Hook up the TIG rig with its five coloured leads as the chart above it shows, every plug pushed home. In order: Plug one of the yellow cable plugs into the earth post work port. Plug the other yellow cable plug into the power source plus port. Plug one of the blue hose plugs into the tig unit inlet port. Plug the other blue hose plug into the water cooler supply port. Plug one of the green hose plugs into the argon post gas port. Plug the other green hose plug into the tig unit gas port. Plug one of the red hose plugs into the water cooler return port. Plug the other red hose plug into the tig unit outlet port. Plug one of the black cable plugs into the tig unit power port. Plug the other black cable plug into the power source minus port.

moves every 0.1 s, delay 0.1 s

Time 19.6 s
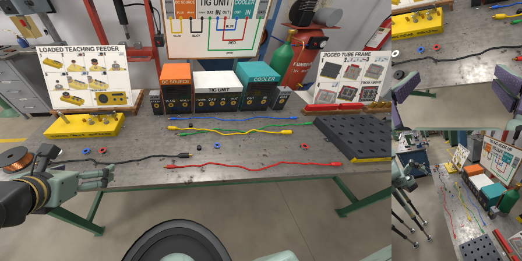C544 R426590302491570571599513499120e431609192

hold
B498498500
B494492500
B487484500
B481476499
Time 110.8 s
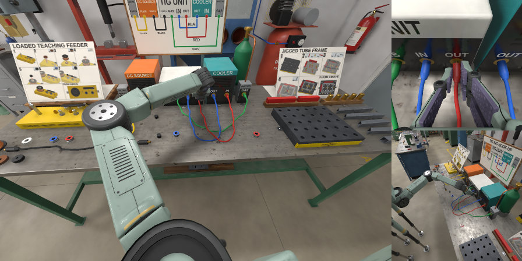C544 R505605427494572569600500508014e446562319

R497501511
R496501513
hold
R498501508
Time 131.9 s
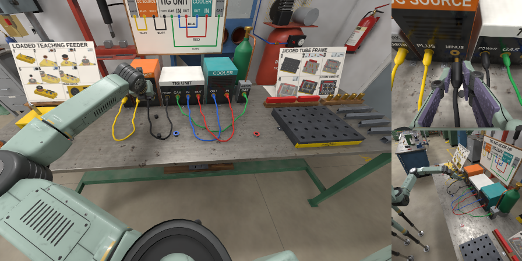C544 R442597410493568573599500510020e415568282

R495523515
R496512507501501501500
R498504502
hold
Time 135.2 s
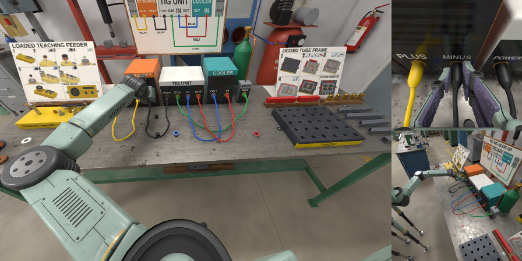C544 R439605422494567574600500509021e418573290

hold
hold
R501496497
R501486491
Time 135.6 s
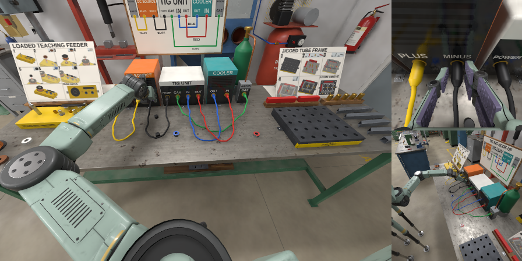C544 R439605422494567574600500509030e418572289

R501476483500500500530
R501468474
R502466467
R503468462
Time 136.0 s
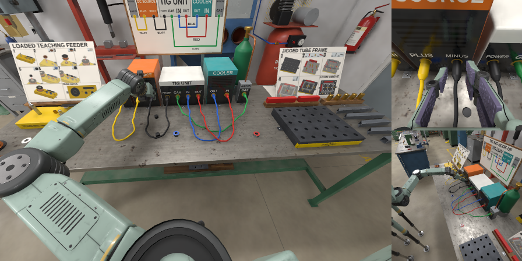C544 R439595414494567574600500509041e414566282

R503471459501500500500
R503472458501501500500
R502472458
R503473459500501500500
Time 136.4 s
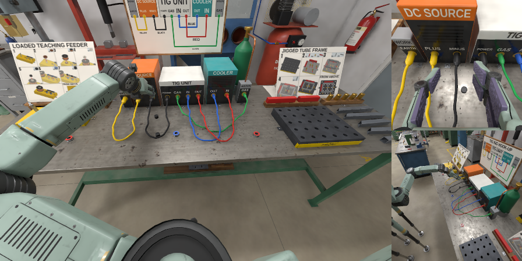C544 R441583397494565575600500508060e411561267

R503473460
R502474460501500500500
R502477465
R502484475
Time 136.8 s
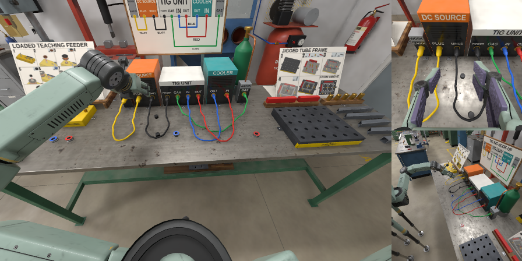C544 R442572380494564576600500508060e409557253

R502490485
R501496494
hold
R499500500
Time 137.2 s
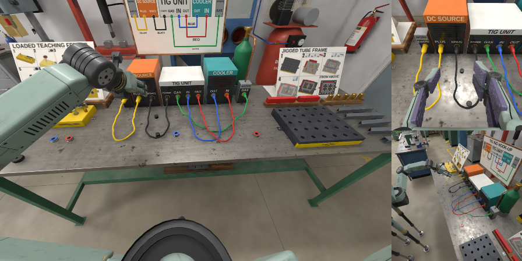C544 R443568374494564576600500508059e409556250

hold
hold
hold
hold
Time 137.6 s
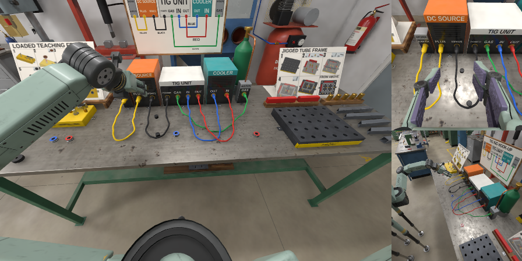C544 R442568374494564576600500508060e409556250

hold
hold
hold
hold
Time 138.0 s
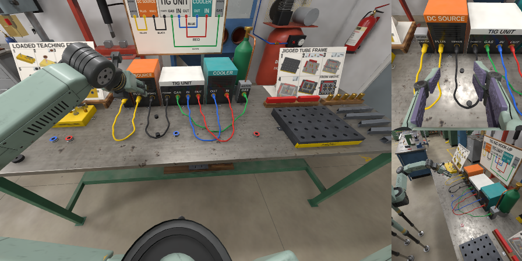C544 R442568374494564576600500508060e409556250

done
